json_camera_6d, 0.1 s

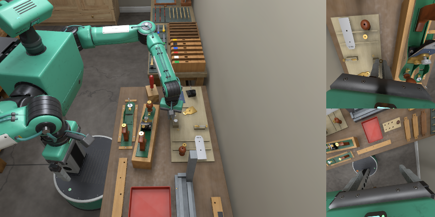R -268 151 656, 1 65 76, -12 75 -65, 110. L 44 47 1178, 1 66 75, -97 -16 16, 10. Base. Camera 1116, -1 -65 -76
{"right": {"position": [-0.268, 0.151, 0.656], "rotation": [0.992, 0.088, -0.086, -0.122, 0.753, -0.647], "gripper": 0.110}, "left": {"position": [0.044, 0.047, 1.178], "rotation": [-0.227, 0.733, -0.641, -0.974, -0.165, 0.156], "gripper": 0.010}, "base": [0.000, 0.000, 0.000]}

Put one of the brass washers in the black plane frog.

{"right": {"position": [-0.268, 0.151, 0.657], "rotation": [0.992, 0.088, -0.085, -0.122, 0.753, -0.646], "gripper": 0.110}, "left": {"position": [0.053, 0.000, 1.185], "rotation": [-0.345, 0.707, -0.617, -0.939, -0.258, 0.229], "gripper": 0.007}, "base": [0.000, 0.000, 0.000]}
